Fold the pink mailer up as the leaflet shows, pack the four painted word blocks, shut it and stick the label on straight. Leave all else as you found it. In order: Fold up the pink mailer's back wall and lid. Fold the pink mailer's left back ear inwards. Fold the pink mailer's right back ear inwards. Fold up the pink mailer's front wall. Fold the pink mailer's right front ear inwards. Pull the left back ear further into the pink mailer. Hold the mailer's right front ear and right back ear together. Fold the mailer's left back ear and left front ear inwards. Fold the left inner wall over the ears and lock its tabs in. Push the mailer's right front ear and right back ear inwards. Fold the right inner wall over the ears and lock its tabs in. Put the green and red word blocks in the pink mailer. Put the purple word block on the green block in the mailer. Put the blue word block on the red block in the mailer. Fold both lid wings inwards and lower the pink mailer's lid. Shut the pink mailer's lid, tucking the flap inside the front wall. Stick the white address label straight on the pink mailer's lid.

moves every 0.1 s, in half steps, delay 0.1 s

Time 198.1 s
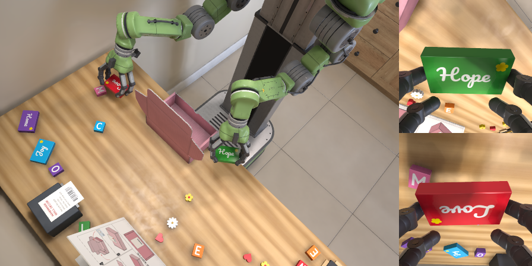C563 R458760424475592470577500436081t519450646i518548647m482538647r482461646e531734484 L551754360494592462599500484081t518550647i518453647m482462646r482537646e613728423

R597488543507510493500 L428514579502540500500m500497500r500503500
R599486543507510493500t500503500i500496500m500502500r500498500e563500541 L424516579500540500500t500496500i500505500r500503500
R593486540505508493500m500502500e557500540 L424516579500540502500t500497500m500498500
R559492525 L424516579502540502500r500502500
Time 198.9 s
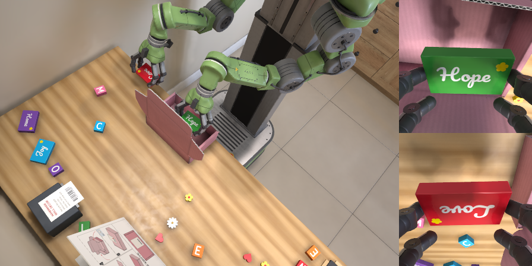C563 R481758434477595477572500431082t519450646i518548647m482541647r482458646e546734494 L517762393475593473573500432081t518550646i518452647m482458647r482541646e604730425

L486500520500510502500i500504500
Ri500496500r500499500 L502498504
L504498500
L502506496
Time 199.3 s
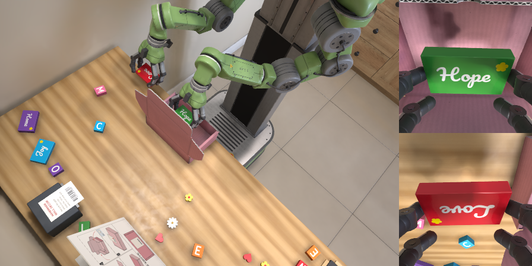C563 R481757434477595477572500431082t519450646i518548647m482541647r482458646e546734494 L517762394474593473572500431081t518550646i518452647m482457647r482541646e604730426

Rm500501500 L492534485
L483566474500500502500r500501500
L479584470
L479584474500500502500
